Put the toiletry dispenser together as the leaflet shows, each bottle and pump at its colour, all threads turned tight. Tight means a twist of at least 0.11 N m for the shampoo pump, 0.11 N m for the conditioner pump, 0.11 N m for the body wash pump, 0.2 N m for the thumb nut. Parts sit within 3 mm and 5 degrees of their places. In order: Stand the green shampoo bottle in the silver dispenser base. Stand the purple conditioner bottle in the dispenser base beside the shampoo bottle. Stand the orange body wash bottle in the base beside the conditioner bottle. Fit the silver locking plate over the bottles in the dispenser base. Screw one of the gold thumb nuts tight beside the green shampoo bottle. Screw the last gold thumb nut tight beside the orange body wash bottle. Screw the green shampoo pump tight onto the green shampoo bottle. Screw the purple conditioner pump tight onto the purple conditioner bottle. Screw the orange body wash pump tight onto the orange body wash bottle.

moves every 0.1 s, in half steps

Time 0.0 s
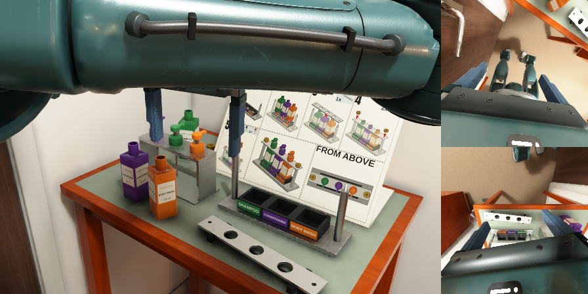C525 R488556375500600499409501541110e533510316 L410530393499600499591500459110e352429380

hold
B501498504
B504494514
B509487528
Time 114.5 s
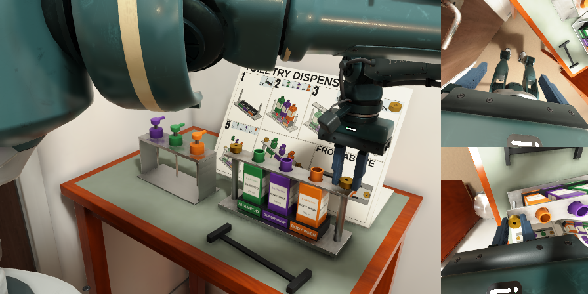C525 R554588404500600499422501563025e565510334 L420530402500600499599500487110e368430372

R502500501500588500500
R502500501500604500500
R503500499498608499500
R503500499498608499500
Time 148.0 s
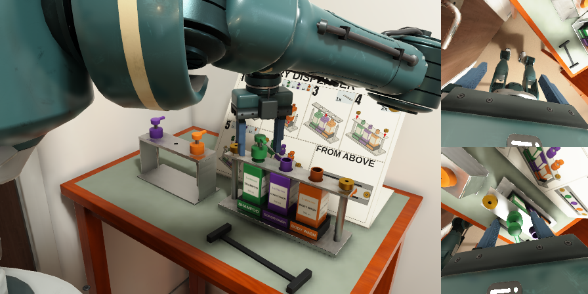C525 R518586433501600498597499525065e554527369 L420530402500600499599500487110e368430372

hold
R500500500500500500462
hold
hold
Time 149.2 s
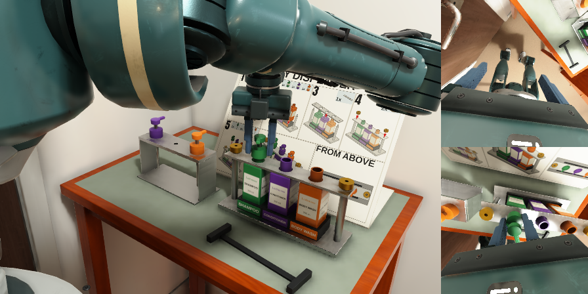C525 R518586433501600498595499468032e554528368 L420530402500600499599500487110e368430372

R502500501501600498500
R501500498501600498500
R501500498501600498500
R501500498499600497500
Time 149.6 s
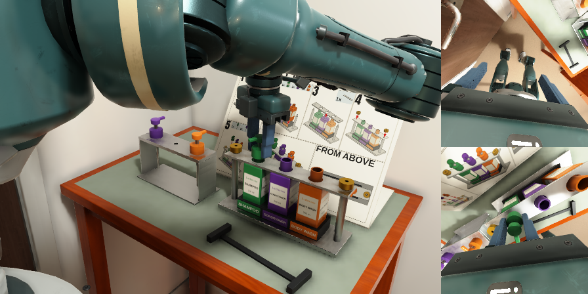C525 R518586433501600499547498412032e554529368 L420530402500600499599500487110e368430372

R501500498498600499500
R501500498500600500500
R501500498501600498500
R500500500499600497500
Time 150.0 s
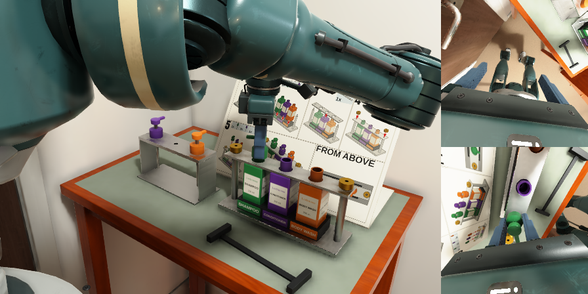C525 R518586432501600499474499403032e553532367 L420530402500600499599500487110e368430372

R500500500498600499500
R500500500500594500500
R501500498500558500500
hold
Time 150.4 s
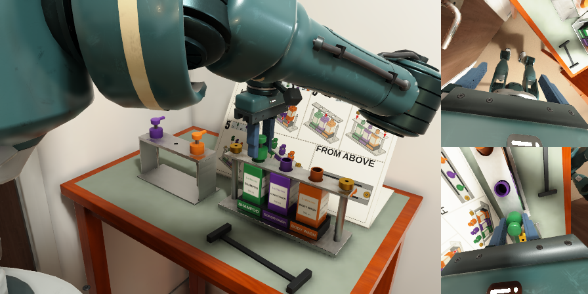C525 R518587432501600498428499430032e553534367 L420530402500600499599500487110e368430372

hold
hold
R500500500500500500533
hold
hold
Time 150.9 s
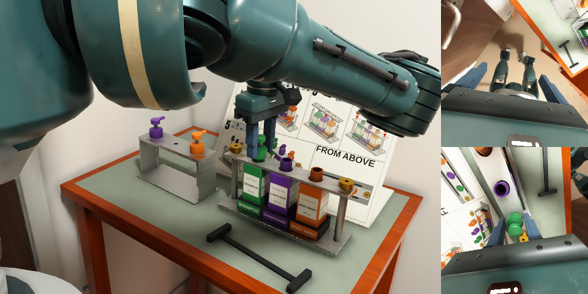C525 R518587432501600498428499430043e553534367 L420530402500600499599500487110e368430372

hold
hold
hold
R500500500500476500500
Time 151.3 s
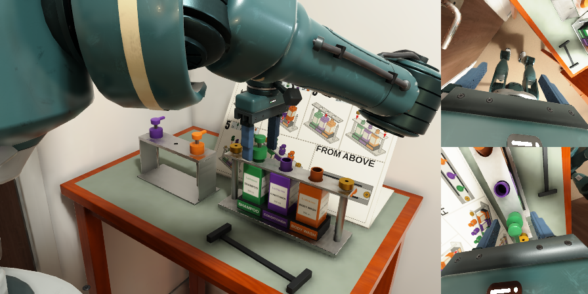C525 R518587432501600498428499430065e552534367 L420530402500600499599500487110e368430372

R500498500500432500500
R500496500500402500500
R499496502500394500500
R500498500500392500500
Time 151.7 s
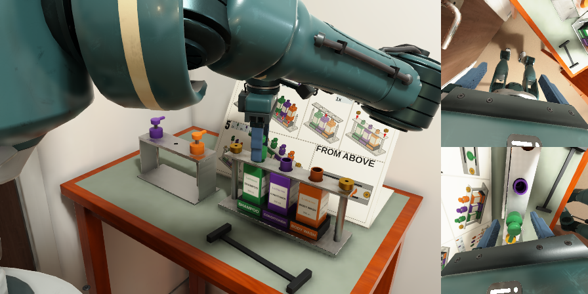C525 R518586433501600498483499401065e553532367 L420530402500600499599500487110e368430372

R502500501500392500500
R499500502499390502500
R499500502499392502500
R500500500500392500500e505484504
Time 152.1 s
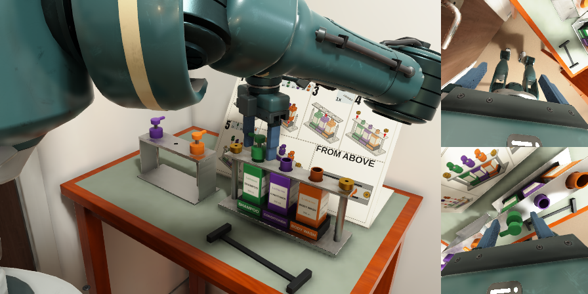C525 R518586433501600498560498420065e554530368 L420530402500600499599500487110e368430372

R500500500500392500500
R499500502500390500500
R498500499500390500500
R498500499499392502500
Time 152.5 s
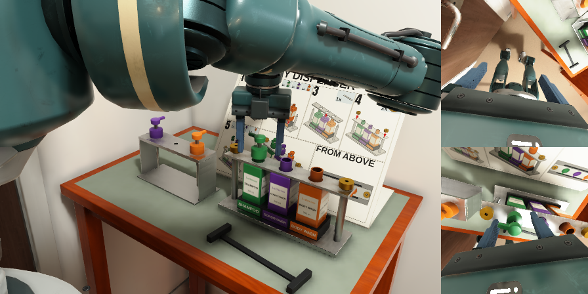C525 R518586433501600499599498490065e554527369 L420530402500600499599500487110e368430372

R498500499499392502500
R500500500500392500500
R500500500500390500500
R500500500499392502500
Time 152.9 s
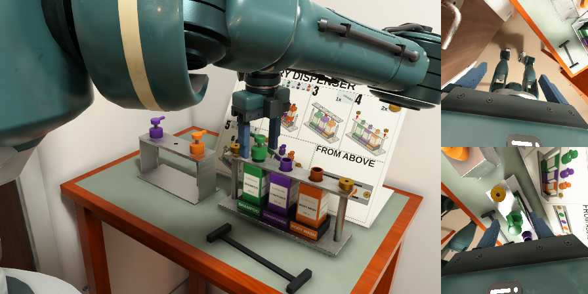C525 R518586433501600498576500565065e555526369 L420530402500600499599500487110e368430372

R500500500499392502500
R501500498500392500500
R499500497500392500500
R500500500499390502500
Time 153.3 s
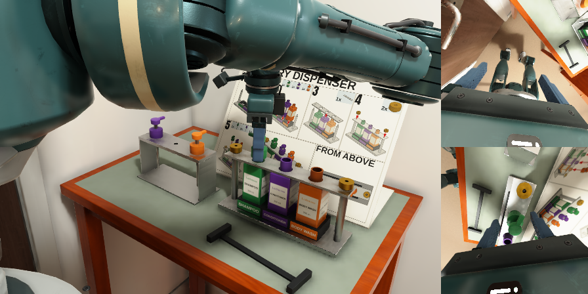C525 R518586432501600498505501600065e555524369 L420530402500600499599500487110e368430372

R500500500499390502500
R500500500500392500500
R500500500500392500500e500488504
R501500498500392500500
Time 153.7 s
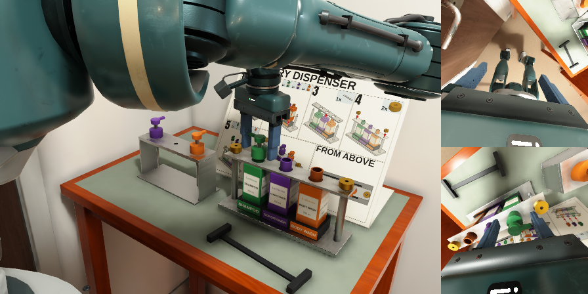C525 R518586432501600498430502572065e555523369 L420530402500600499599500487110e368429372

R501500498499392502500
R500502500499390502500
R502504501500390500500
R500502500500416500500
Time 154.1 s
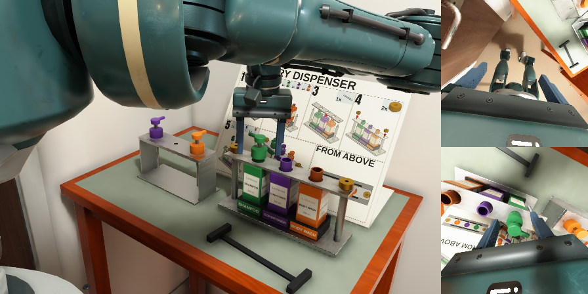C525 R518586432501600498400501498065e556521369 L420530402500600499599500487110e368429372

R500500500500460500500
R500500500500490500500
hold
R500500500500500500462
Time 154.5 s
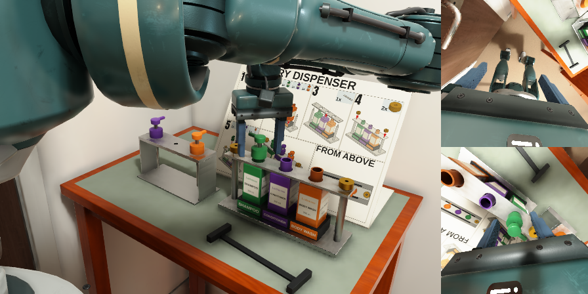C525 R518587432501600498402501480065e556521369 L420530402500600499599500487110e368429372

hold
hold
hold
hold
